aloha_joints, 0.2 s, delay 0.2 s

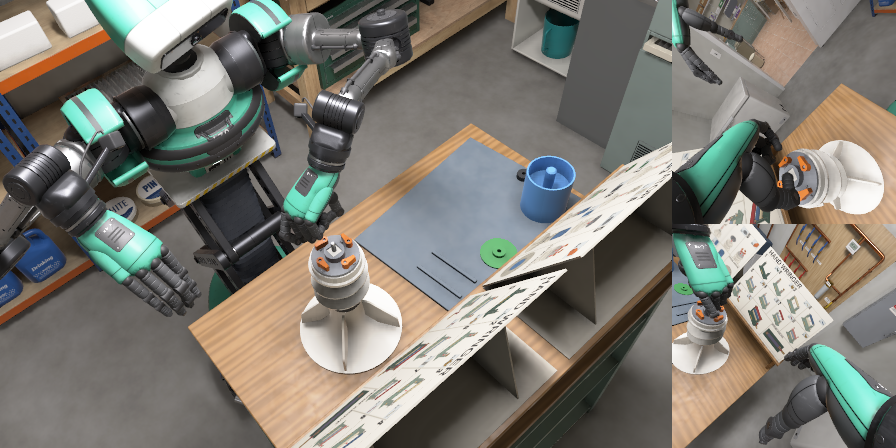R joints 103 63 -54 99 -90 97 -163, 472 -281 1274, 0 0 -100, 94 34 0, 96, tips 15 -12 123, 21 106 124, 4 106 125, -13 107 122, -28 104 102. L joints 110 25 -82 82 112 -73 -37, 503 -27 1176, 20 7 -98, 5 100 8, 22, tips 17 -21 106, 17 -72 107, 7 -44 74, -10 -41 66, -22 -39 59. Torso joints 284. Base. Camera 1040 -304 1964, -53 31 -79, 63 77 -12
[1.924, 0.438, -1.433, 1.429, 1.960, -1.281, -0.653, 0.22, 0.017, -0.021, 0.106, 0.017, -0.072, 0.107, 0.007, -0.044, 0.074, -0.010, -0.041, 0.066, -0.022, -0.039, 0.059, 1.806, 1.095, -0.939, 1.724, -1.569, 1.701, -2.852, 1.00, 0.015, -0.012, 0.123, 0.021, 0.106, 0.124, 0.004, 0.106, 0.125, -0.013, 0.107, 0.122, -0.028, 0.104, 0.102, 0.284, 0.000, 0.000, 0.000]

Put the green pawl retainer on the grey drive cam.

[2.037, 0.481, -1.551, 1.599, 1.719, -1.119, -0.058, 0.23, 0.017, -0.021, 0.106, 0.017, -0.073, 0.107, 0.007, -0.043, 0.073, -0.010, -0.041, 0.066, -0.022, -0.039, 0.059, 1.808, 1.095, -0.937, 1.721, -1.568, 1.704, -2.854, 1.00, 0.015, -0.012, 0.123, 0.021, 0.106, 0.124, 0.004, 0.106, 0.125, -0.013, 0.107, 0.122, -0.028, 0.104, 0.102, 0.282, 0.000, 0.000, 0.000]
